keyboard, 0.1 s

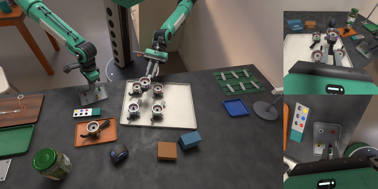R -256 609 517, -10 99 -9, -65 1 76, 11. L 41 538 536, -31 49 -82, -93 0 36, 17. Camera 655, 0 79 61, 100 0 0

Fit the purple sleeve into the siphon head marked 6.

R> d16 r15 s2 x10 L> w1 x17
